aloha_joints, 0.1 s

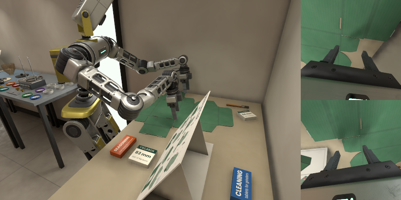R joints 56 20 -67 91 50 -93 72, 482 -64 76, 18 1 -98, 21 98 5, 70. L joints 47 23 -26 66 40 -95 -6, 575 257 76, 14 -11 -98, 34 94 -5, 70. Torso joints 427. Base. Camera 420 -877 548, -8 90 -43, 100 7 -4
[0.828, 0.401, -0.453, 1.156, 0.692, -1.658, -0.113, 0.64, 0.980, 0.357, -1.167, 1.583, 0.865, -1.625, 1.264, 0.64, 0.427, 0.000, 0.000, 0.000]

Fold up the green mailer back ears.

[0.882, 0.344, -0.502, 0.966, 0.664, -1.635, -0.159, 0.64, 0.949, 0.331, -1.155, 1.461, 0.916, -1.580, 1.188, 0.64, 0.427, 0.000, 0.000, 0.000]
